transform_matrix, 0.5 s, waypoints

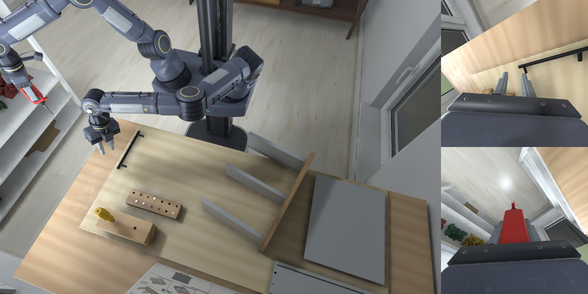R 438 -548 251, 9 -8 -99, 61 79 -1, 42. L 522 -222 135, 27 -8 -96, -86 43 -28, 28. Base. Camera 854 364 988, -48 -17 -86, -31 95 -2
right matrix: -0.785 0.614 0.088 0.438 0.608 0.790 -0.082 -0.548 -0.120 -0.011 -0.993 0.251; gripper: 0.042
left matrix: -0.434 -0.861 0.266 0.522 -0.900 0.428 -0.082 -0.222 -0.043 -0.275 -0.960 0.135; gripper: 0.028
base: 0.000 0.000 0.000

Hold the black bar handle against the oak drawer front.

right matrix: -0.785 0.614 0.089 0.438 0.608 0.790 -0.084 -0.548 -0.121 -0.012 -0.993 0.252; gripper: 0.032
left matrix: -0.850 -0.512 0.122 0.511 -0.523 0.848 -0.085 -0.217 -0.060 -0.136 -0.989 0.103
